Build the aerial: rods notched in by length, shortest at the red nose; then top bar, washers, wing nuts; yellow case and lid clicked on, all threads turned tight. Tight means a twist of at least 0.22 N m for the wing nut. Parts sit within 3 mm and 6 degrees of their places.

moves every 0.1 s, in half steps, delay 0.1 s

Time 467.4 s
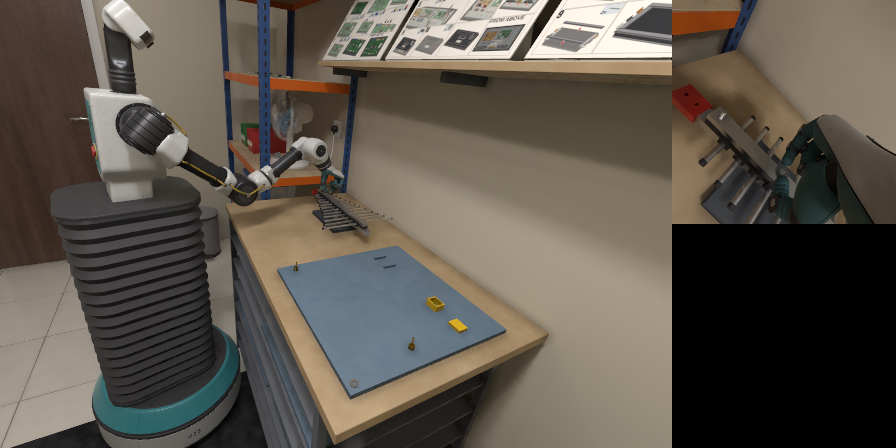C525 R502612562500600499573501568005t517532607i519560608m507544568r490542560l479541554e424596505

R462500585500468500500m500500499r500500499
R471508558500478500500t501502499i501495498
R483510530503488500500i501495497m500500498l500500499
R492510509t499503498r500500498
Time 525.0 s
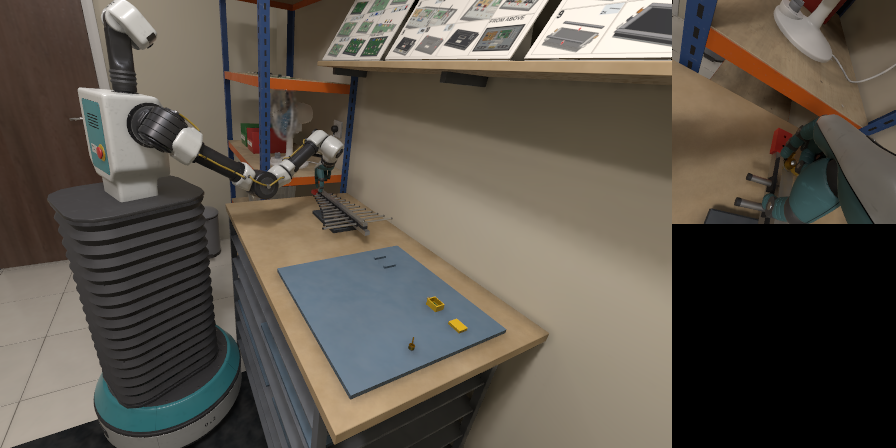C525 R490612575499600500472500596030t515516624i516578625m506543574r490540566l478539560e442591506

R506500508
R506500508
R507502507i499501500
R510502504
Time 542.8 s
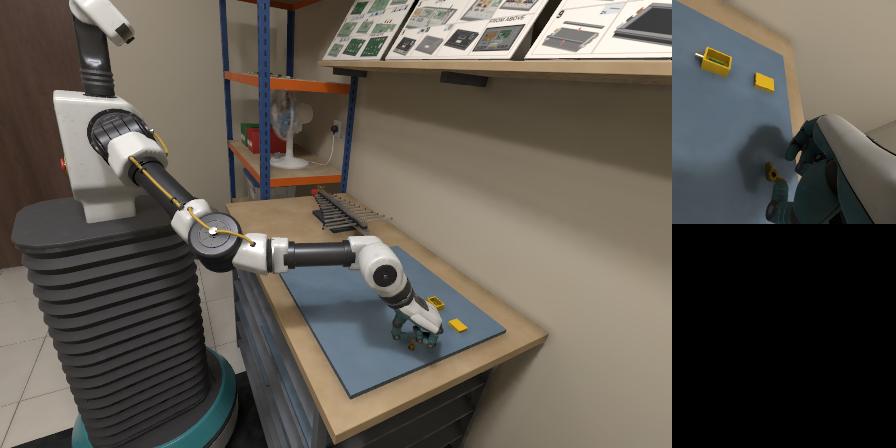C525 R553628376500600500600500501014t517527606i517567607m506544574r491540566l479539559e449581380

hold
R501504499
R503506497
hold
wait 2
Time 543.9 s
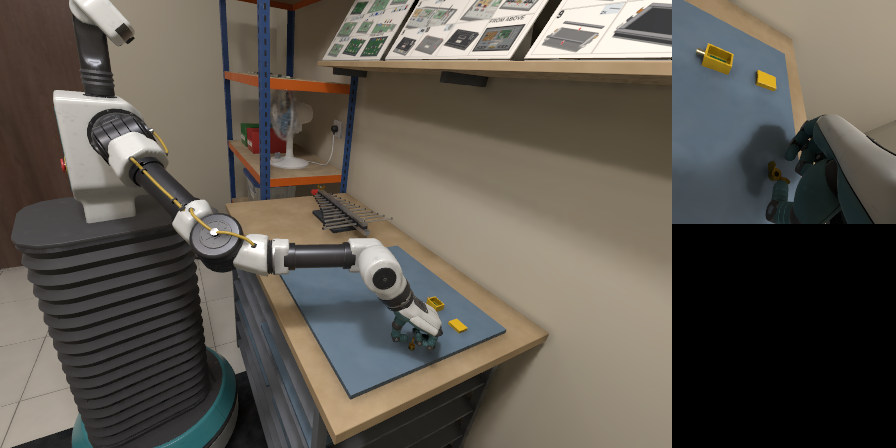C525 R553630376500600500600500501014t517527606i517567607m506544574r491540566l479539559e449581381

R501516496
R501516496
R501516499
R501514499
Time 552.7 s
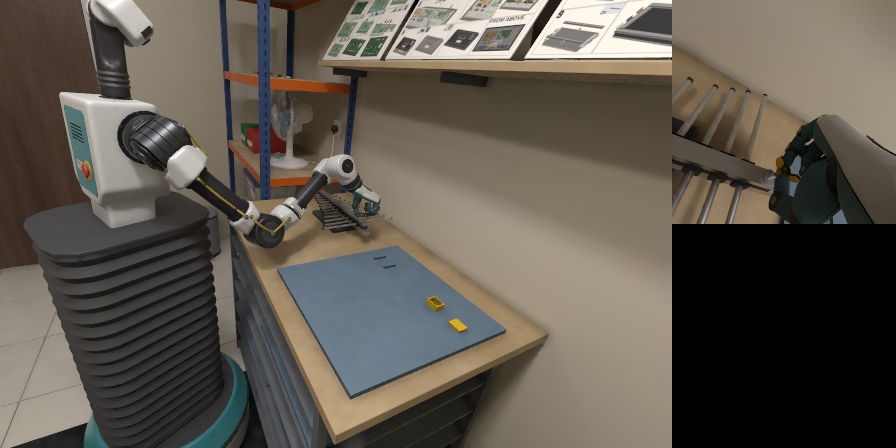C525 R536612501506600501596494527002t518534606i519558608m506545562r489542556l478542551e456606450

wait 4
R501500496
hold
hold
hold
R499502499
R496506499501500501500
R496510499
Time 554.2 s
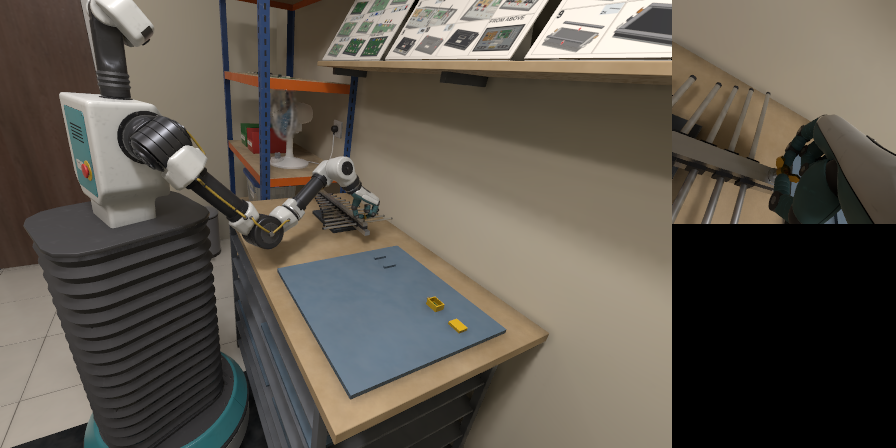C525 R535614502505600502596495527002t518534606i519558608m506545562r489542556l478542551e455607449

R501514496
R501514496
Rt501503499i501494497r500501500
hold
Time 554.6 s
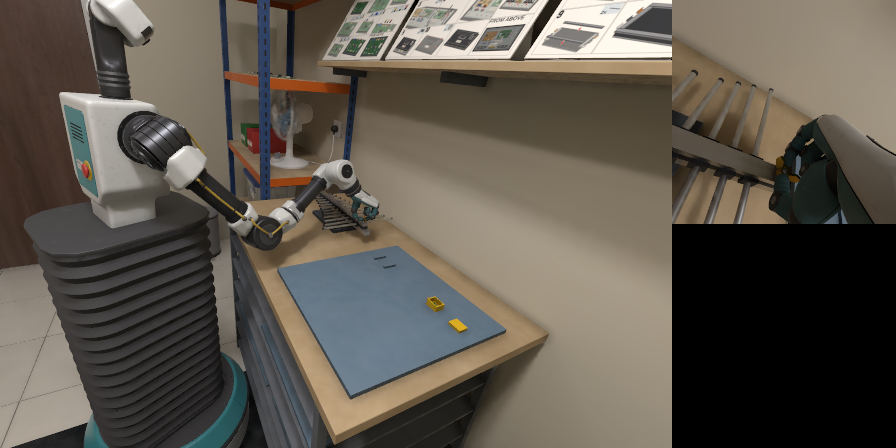C525 R535616501505600502596495527002t518534606i519558608m506545562r489542556l478542551e454608449

R500502497
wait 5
R499502499t500502499i500497498
Rt500501500i500499500
Rt500498500i500502500
R500502497t500495500i500504500
Rt499490500i499510500m500499502r500499502l500499501
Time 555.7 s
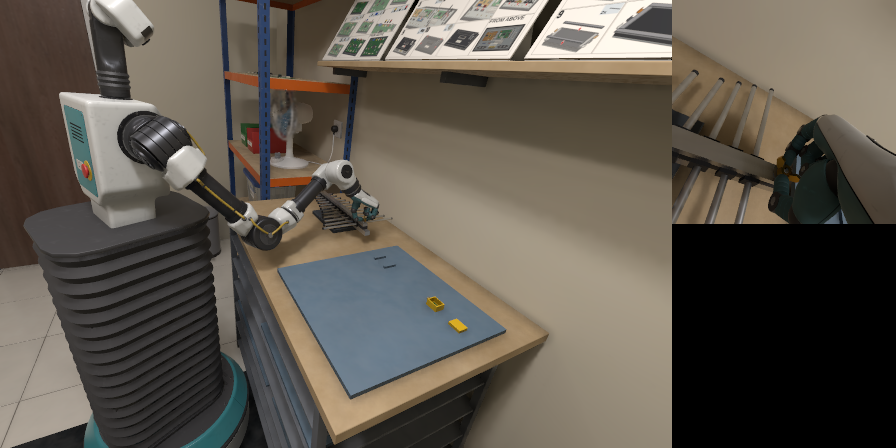C525 R535616502505600502596495527005t518532606i519559608m506545562r490543556l478542551e454608449

Rt499492501i498511500m500499506r500498503l501498503
Rt500496500i499507500m500500507r501497504l501498505
Rm500500506r500499506l500500504
Rt500500499m500500506r500500504l500500502
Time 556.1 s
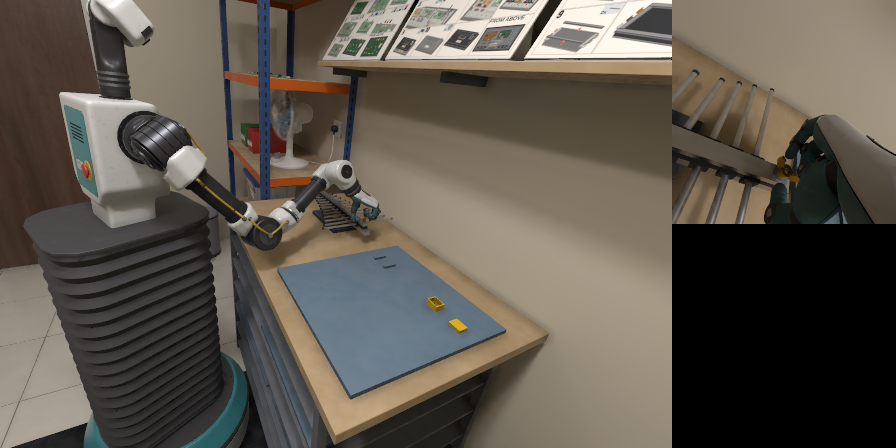C525 R535616502505600502596495527018t517524607i517570608m506544569r490540560l478539555e454608449

Rt499500500r500500504l500500502
R501496496
R500486497r500500502l500500502
R500472497500500503500m500500501
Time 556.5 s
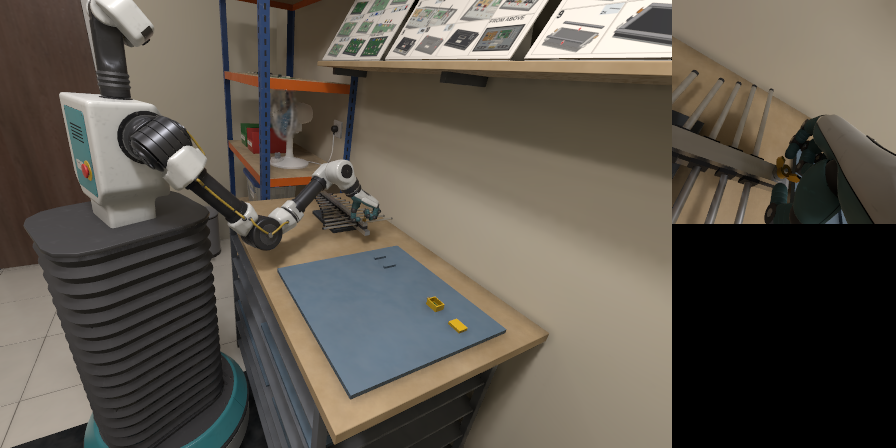C525 R535616502505600502596495527018t517524606i517570608m506544574r490540565l478540558e454608449

R499460499497500506500r500500501l501500501
R500456500497500509500l501500501
R499464501499500507500
R499478499
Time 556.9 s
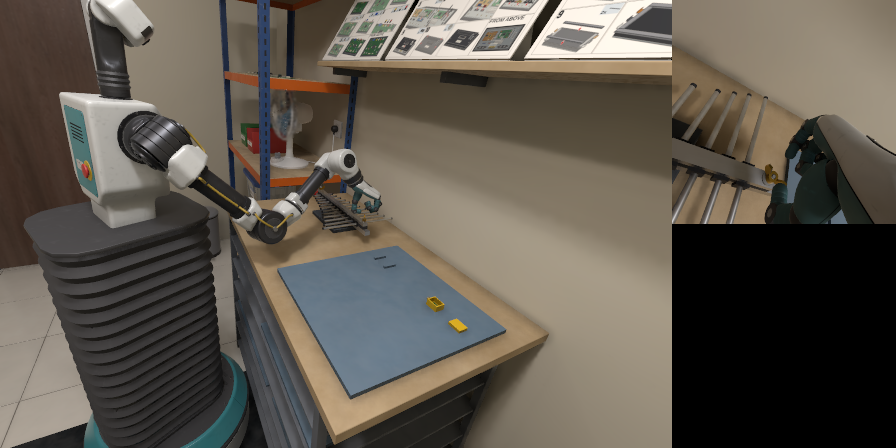C525 R535608502501600501596499527018t517524606i517570608m506544574r490540566l479540559e457604452

R499492499500500503500
hold
hold
Rl500499500
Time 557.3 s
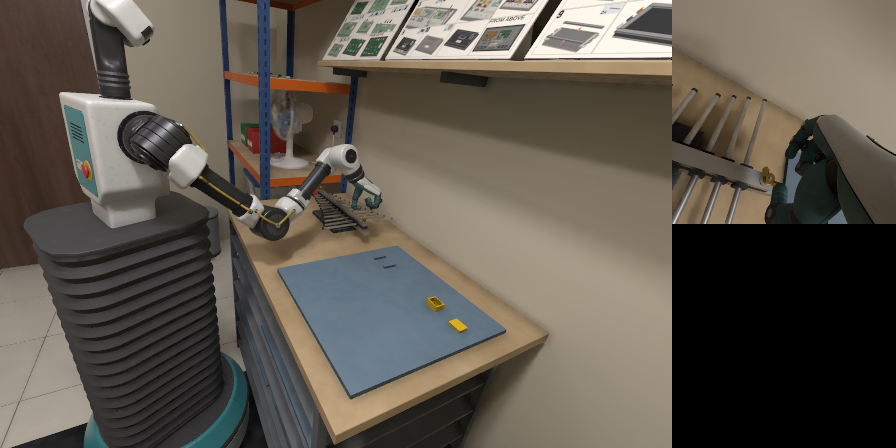C525 R534606502499600500596500527018t517524606i517570608m506544574r490540566l479539559e459602453

hold
Rt501498503i499503504
Rt501490512i497513513
Rt500478517i497526516
Rt499470512i499528509
Rt499476504i501516502
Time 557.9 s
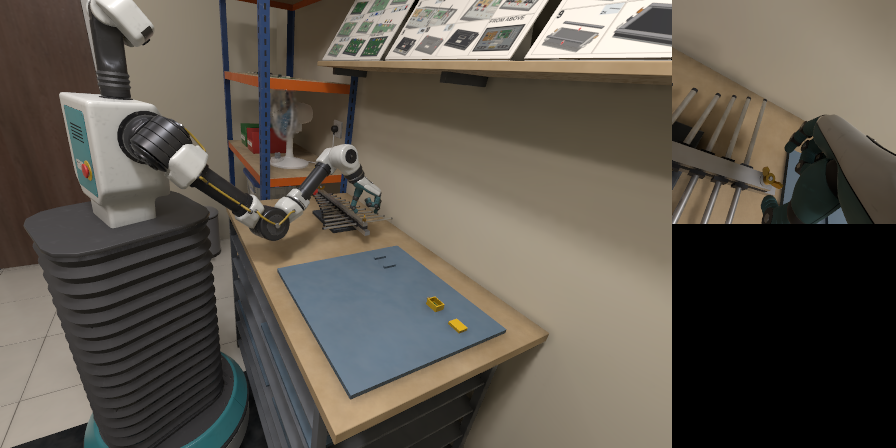C525 R534606502499600500596500527046t517507622i514592624m506544574r490540566l479539559e459602453

Rt498488500i501509499
Rt498495499
hold
hold
R500502494500484500500t500507501i500495501
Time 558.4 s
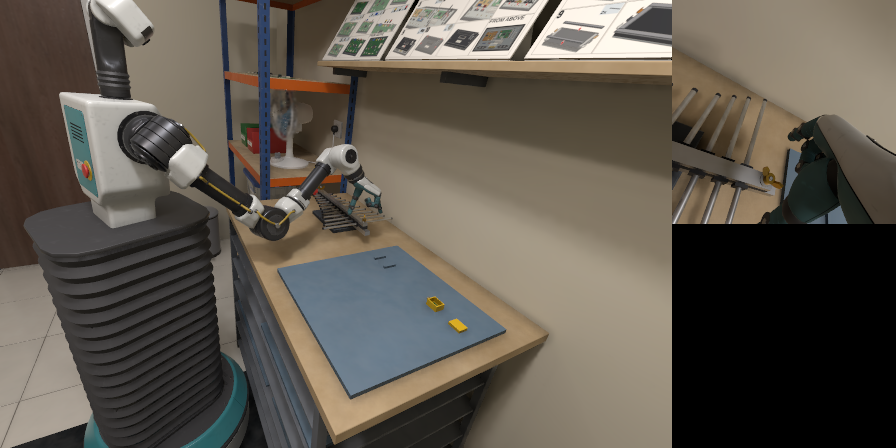C525 R534606502499600500596500527071t515489623i515606623m506544574r490540566l479539559e459602453

R498500490500468500500t500516501i500488502
R498500487500460500500t500515501i500483502
R498500490500458500500t500511500i500486501
R497502492500458500500t500512500i500489500
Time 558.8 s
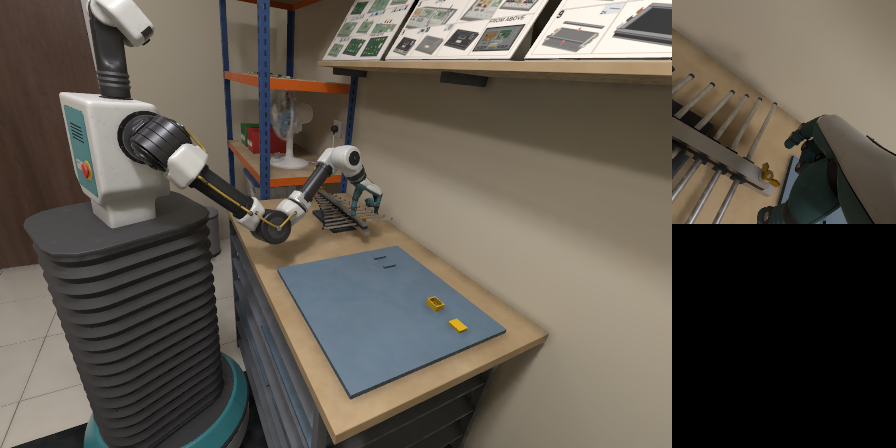C525 R534605501499600500588501547048t515504625i515591626m506544574r490540566l479539559e461602448

R497502492503460500500t500506500i500491500
R497502492503460500500t500505500i500496500
R498502490501460501500t500503500i500496500
R497500492500460500500i500497500
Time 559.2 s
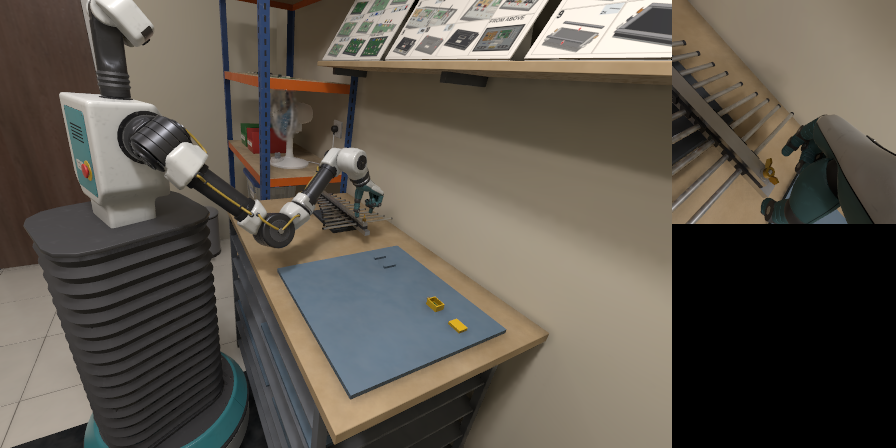C525 R533606500500600500571500570035t515512625i515581626m506544574r490540566l479539559e465601440

R498500490500460500500t500503500
R497502492501460501500i500496499m500500499
R497502492501460501500t501507499i501491499m500500497r500500497l500501498
R498502490501460501500t500501500i500501500m499500500r499500500l500500501
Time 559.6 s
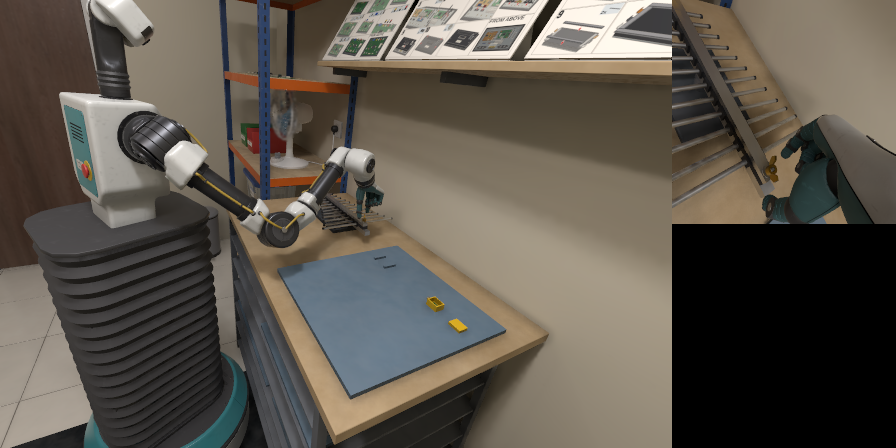C525 R533606499499600500549501587029t515516625i515576625m506544574r490540566l479539559e468598434

R498500490500460500500i500503500m500500501r500500501l500500501
R497502492500460500500
R497502492500460500500
R497506492501460501500
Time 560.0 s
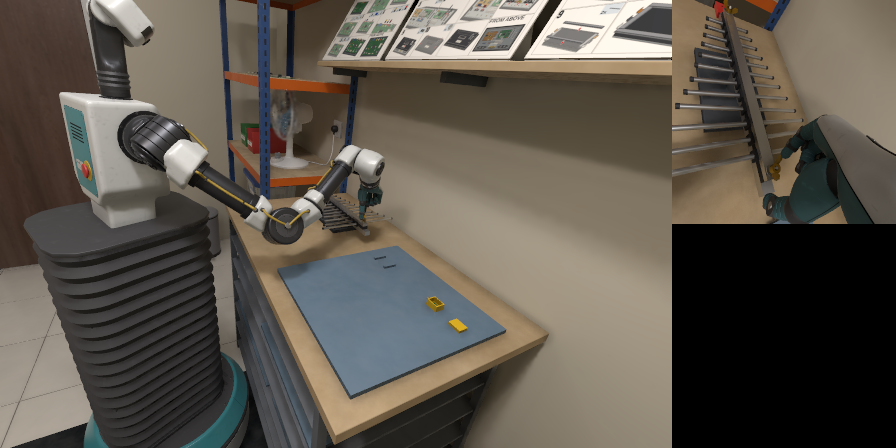C525 R532606498500600499522501597029t515517625i515577625m506544574r490540566l478539560e472594432

R498506493501460501500
R498510493500462500500
R500512494501466499500
R498522496500480500500
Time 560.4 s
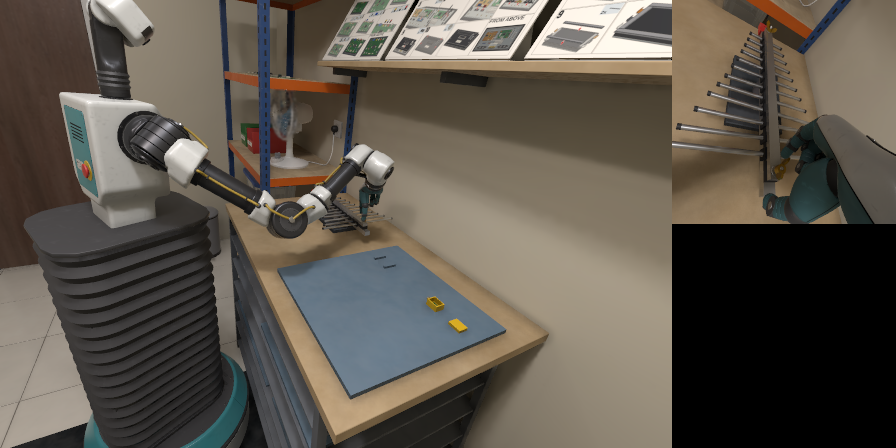C525 R532607497500600499495501600029t515517625i515577625m506544574r490540566l478539560e474590434

R498528496
R498524496
hold
hold
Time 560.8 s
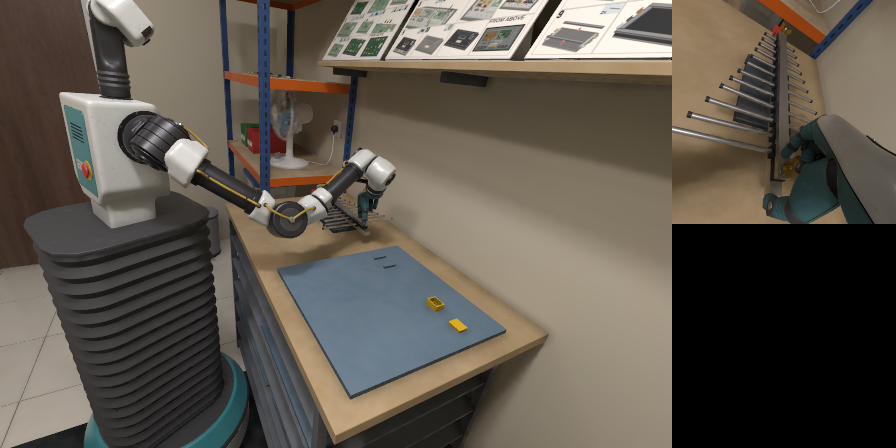C525 R532611497499600499489501599029t515517625i515577625m506544574r490540566l478539560e474590435

hold
R504502498
R507502501
R510502504
R510502504
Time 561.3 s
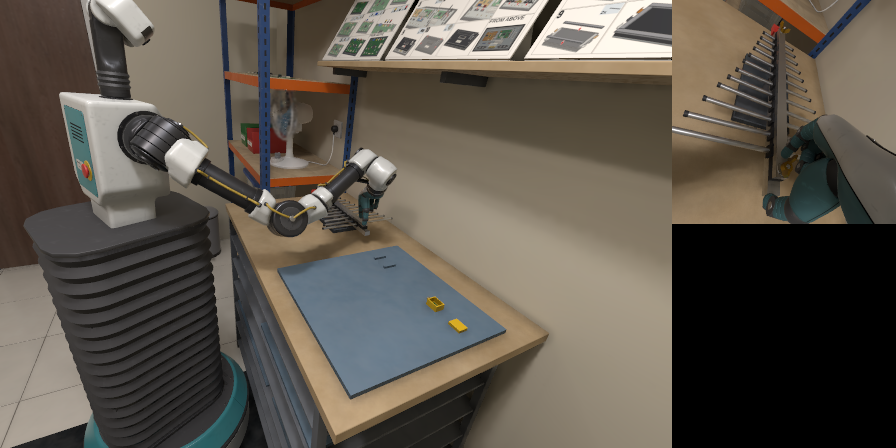C525 R533611498499600499489501599029t515517625i515577625m506544574r490540566l478539560e474590436

R510502501
R511502500
R511502500
R513502498i499501500
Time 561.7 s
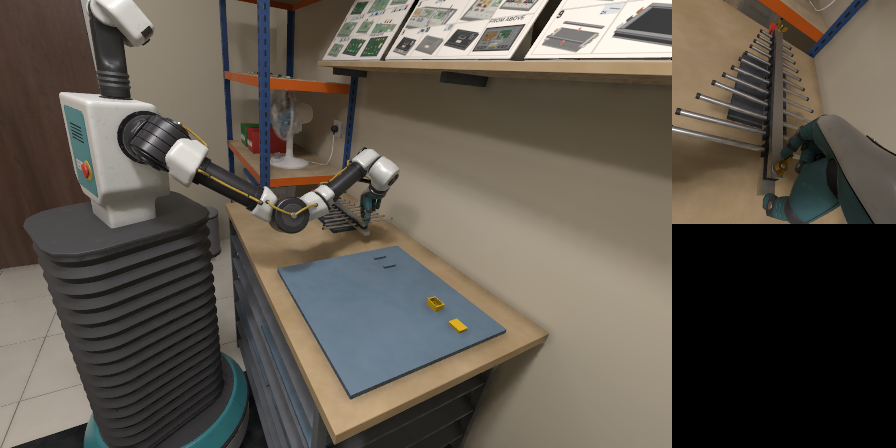C525 R535611499499600499489501599029t515517625i516577625m506544574r490540566l478539560e475588438

R513502495
R512502492
R512500492
R512502490i498499501
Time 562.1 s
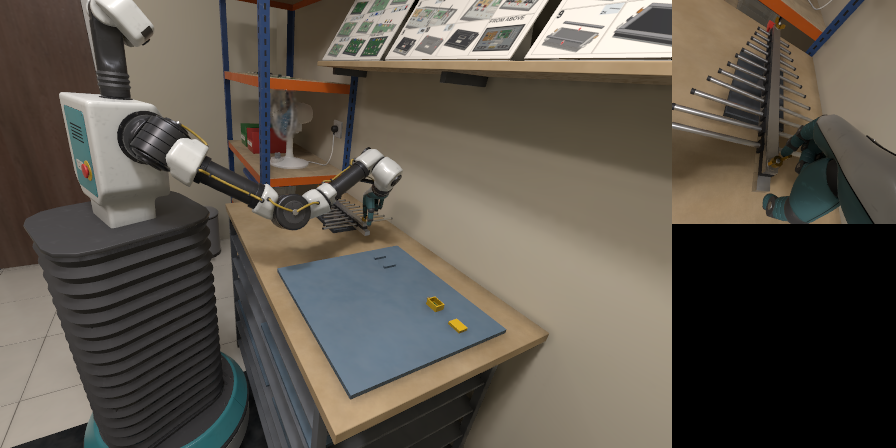C525 R537611498499600499489501599030t515516625i516579625m506544574r490540566l478539560e475586440

R509502487
R508502486
R507502484i500496499
R504502484
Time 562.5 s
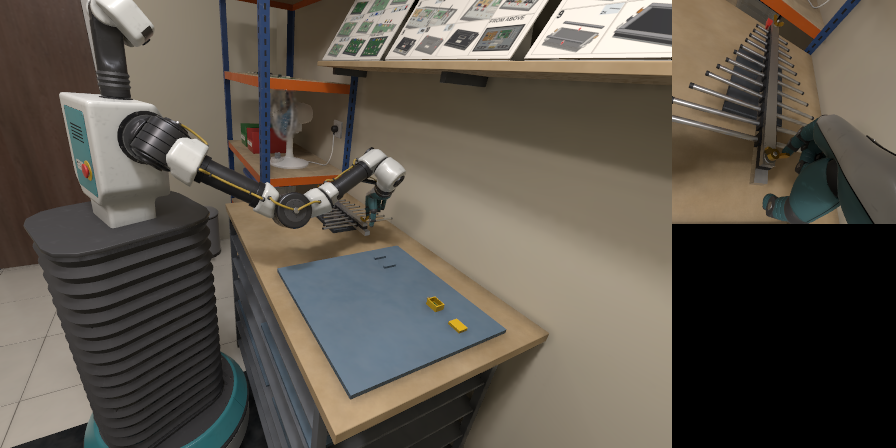C525 R539611497499600499489501599031t515516625i514580626m506544574r490540566l478539560e476585440

R502502483i500495499
R502502483
R499502483i501495500
R497502483i501495500
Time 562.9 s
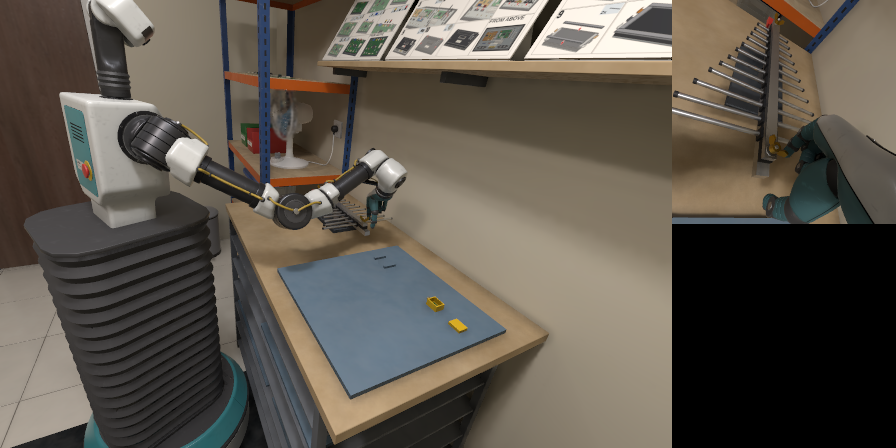C525 R539611494500600499489501599030t515516625i514580625m506544574r490540566l478539560e477585438

R495502485i501494500
R492502485i501494499
R490502488
R488502489i502494499
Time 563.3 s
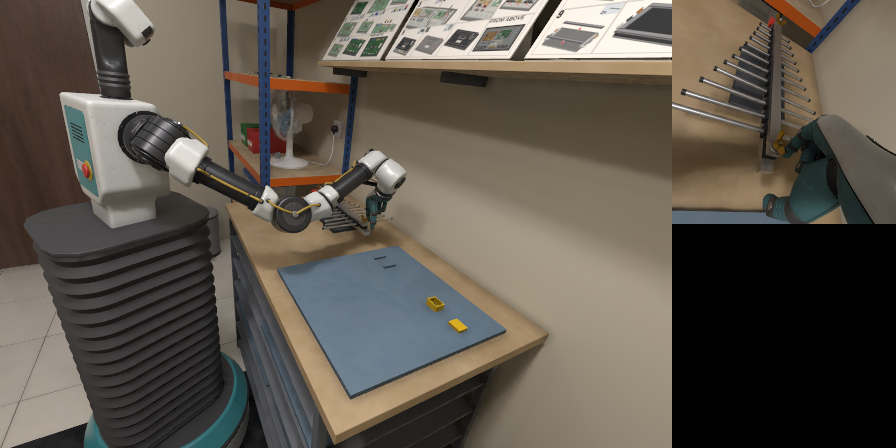C525 R538611492500600499489501599029t515516625i514578625m506544574r490540566l478539560e476586434

R487502491
R486502492
R487502493i501498500
R484504496501498501500
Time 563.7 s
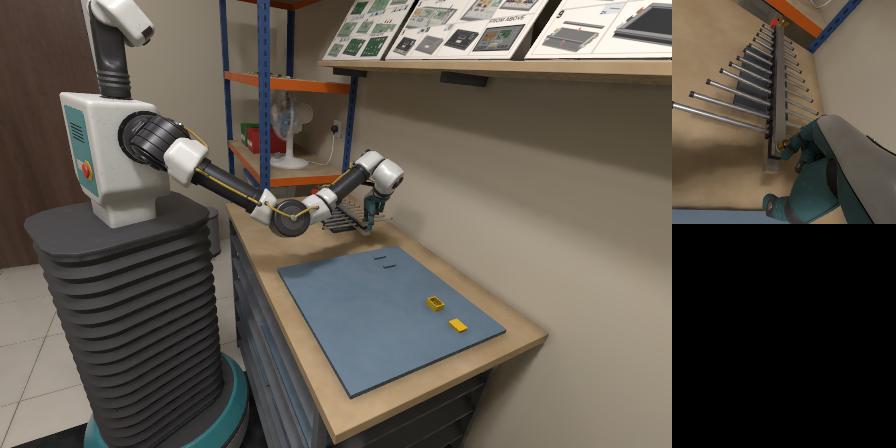C525 R536611491500600499490501599028t515516625i515574625m506544574r490540566l478539560e476588431

R484504499i501500501
R485504502i501501501
R486504503i501502501
R486504506i501503501
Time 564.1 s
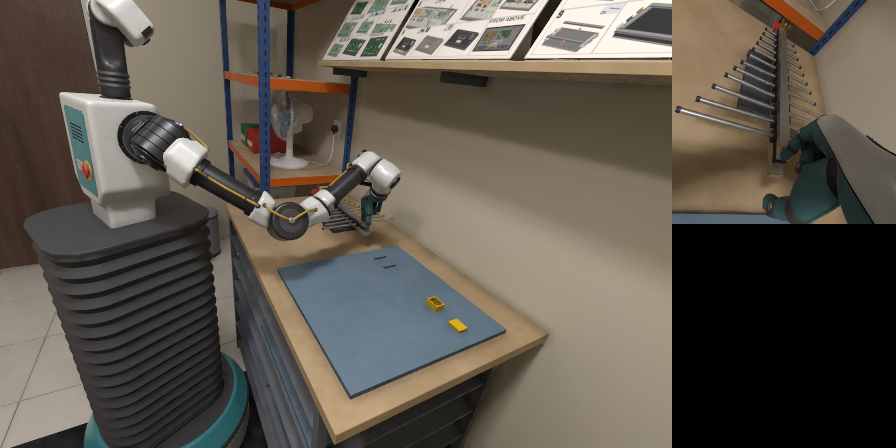C525 R534611491500600500489500599027t515516625i515574625m506544574r490540566l478539560e475589429

R488504508i501504501
R490504510i501504500
R490504510i500505500
R493502513
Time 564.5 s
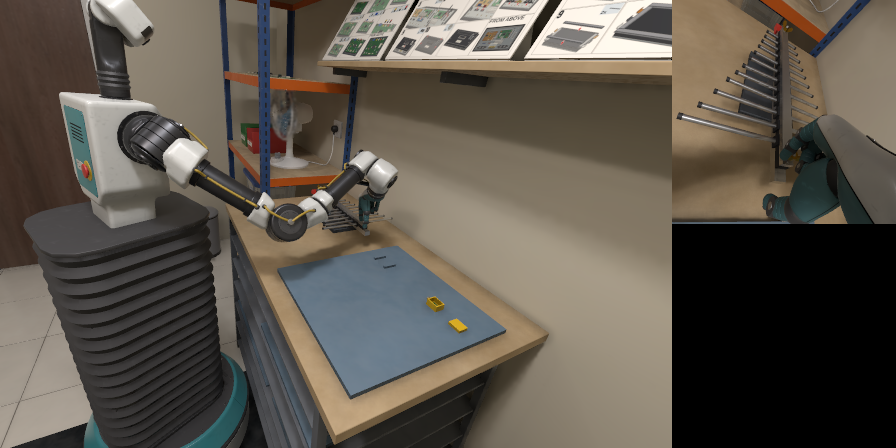C525 R532611493499600500489500599028t515516625i516574626m506544574r490540566l478539560e474590429

R496502513i500505500
R499502513i500505500
R499502513i500505500
R503502511i499505500
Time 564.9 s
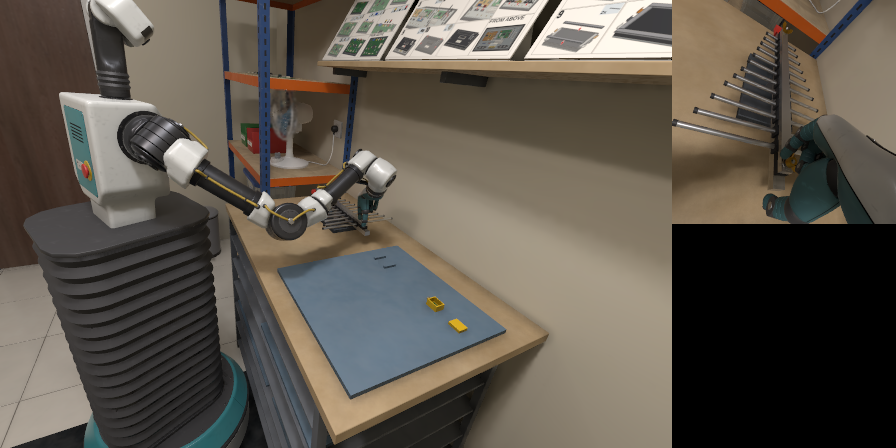C525 R531611495499600500489500599029t515516625i516576626m506544574r490540566l478539560e474590432

R505502510
R506502508
R507502507
R510502504
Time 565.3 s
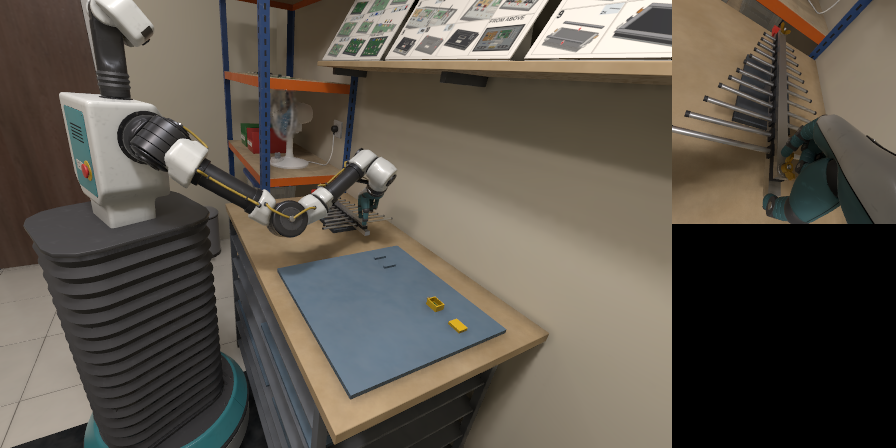C525 R532611498499600500489500599030t515516625i516579626m506544574r490540566l478539560e474590435

R511502502i499501500
R513502501
R513502498
R513502498i498500499
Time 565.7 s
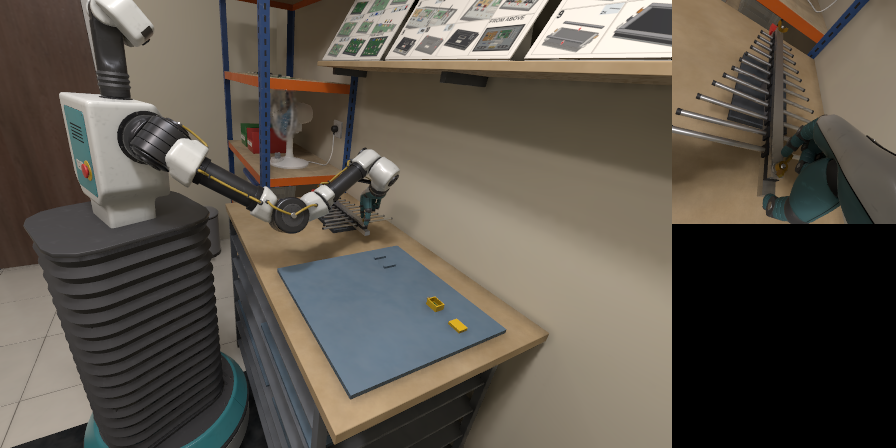C525 R534611499499600500489500599030t515516625i515580626m506544574r490540566l478539560e475588438

R514502497
R511502494i499499499
R511502491i500498500
R511500488i500497500
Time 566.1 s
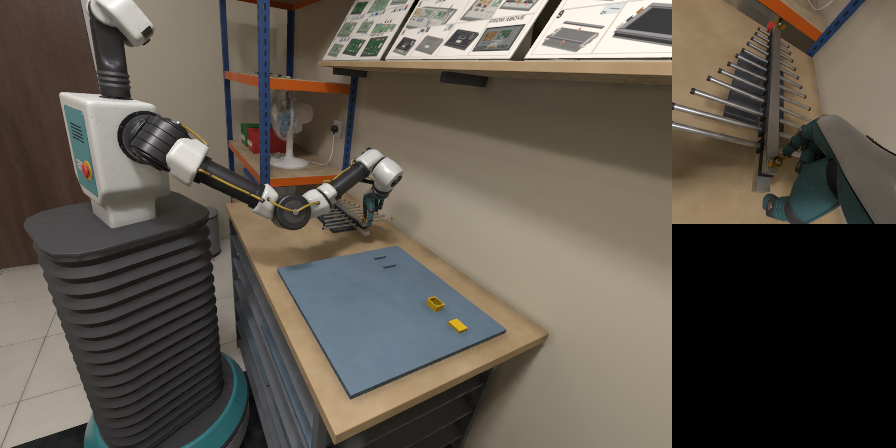C525 R537611498499600500489500599031t515516625i514580625m506544574r490540566l478539560e475586440

R511500488i500496500
R508502486i500496500
R507502484
R505502483i500496500
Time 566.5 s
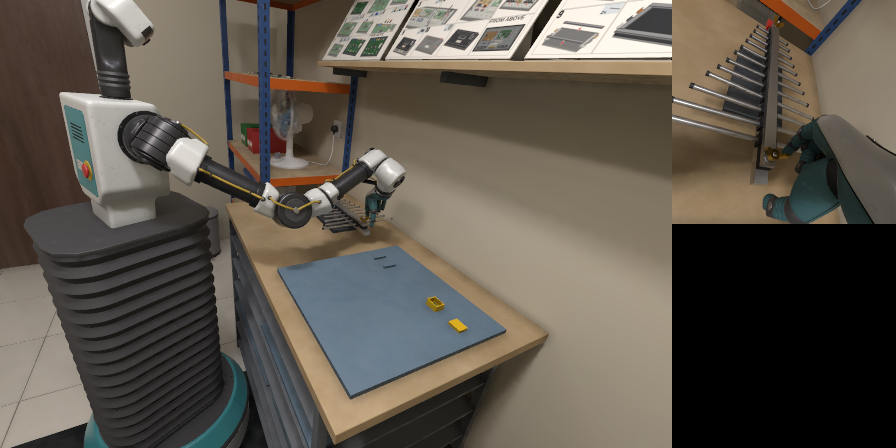C525 R539611497499600500489500599030t515516625i515579625m506544574r490540566l478539560e476585440

R502502483
R501502484i500495500
R499502483
R497504483i501494500
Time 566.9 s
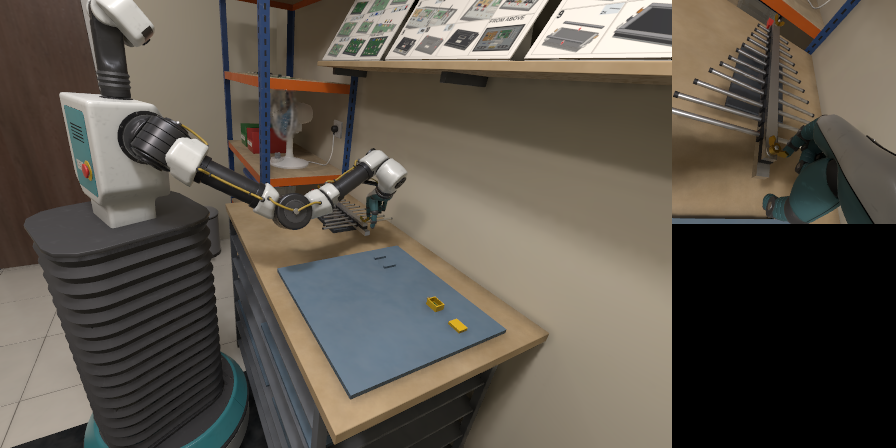C525 R539611494499600500489500599031t515516625i514580625m506544574r490540566l478539560e477585438

R494504483
R494504483i501493500
R492502485i501493500
R490502488
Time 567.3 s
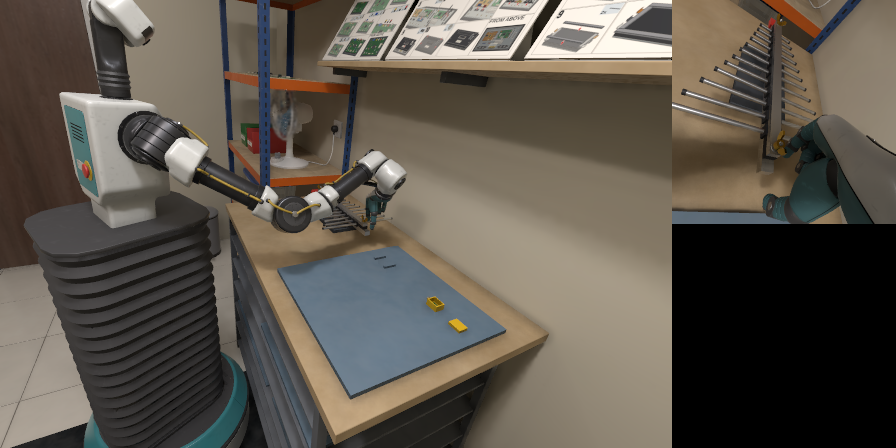C525 R538611492500600500489500599029t515516625i514578626m506544574r490540566l478539560e476586434

R487502491
R486504492i501497500
R484504493
R484504496i502498500
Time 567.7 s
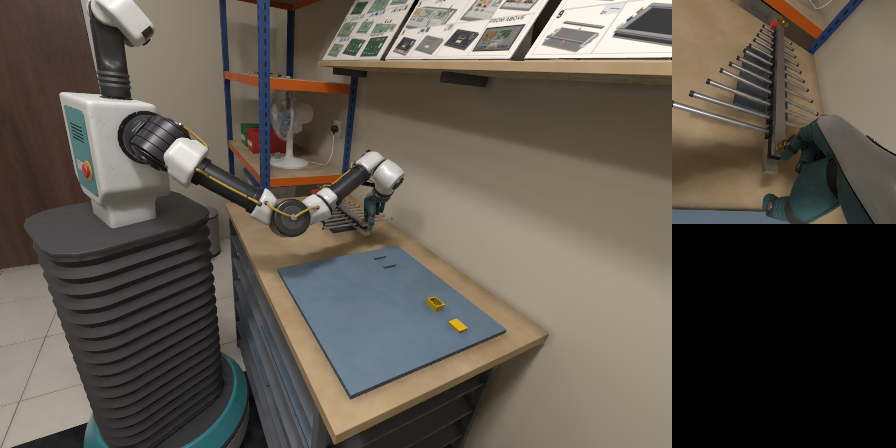C525 R536611491500600500489500599028t515516625i514575626m506544574r490540566l478539560e476587431

R483504498i502499500
R483504501i501501500
R485504505i501502500
R488504508i501503500
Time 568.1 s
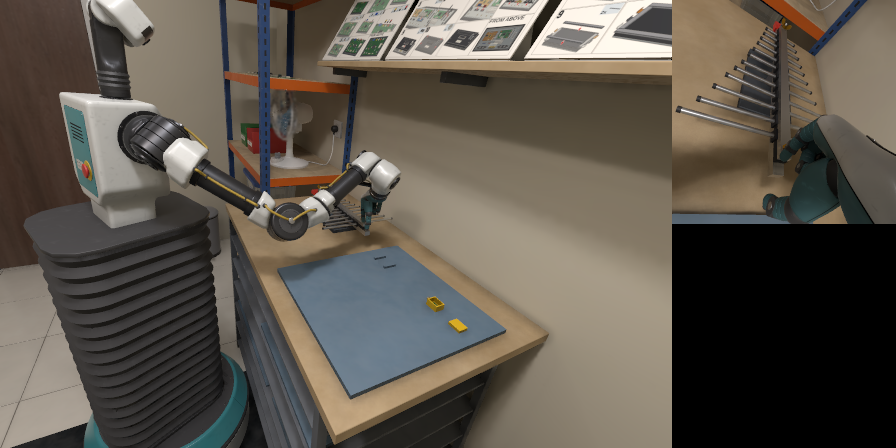C525 R534611491500600500489500599027t515516625i516573625m506544574r490540566l478539560e475589429

R488504508i500504500
R490504507i500506500
R492504509i500506500
R493502513i500506500
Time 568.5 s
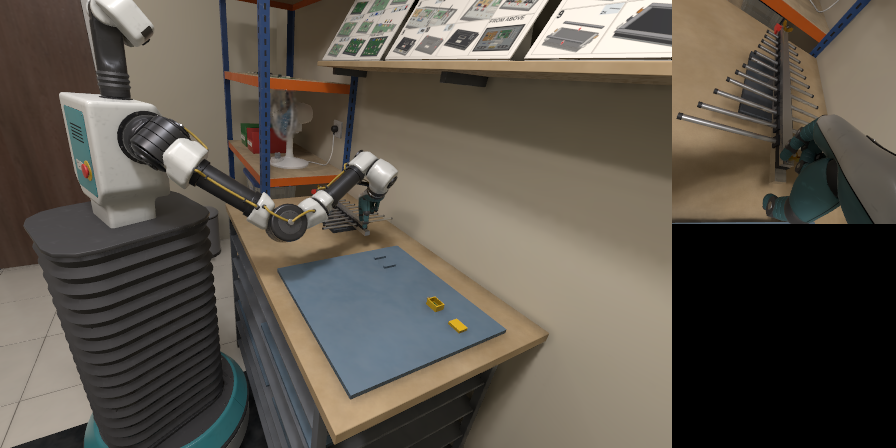C525 R532611493499600500489500599028t515516625i516574625m506544574r490540566l478539560e474590429

R496502513i500506500
R499502513
R500504511i499505500
R502502510i499505500
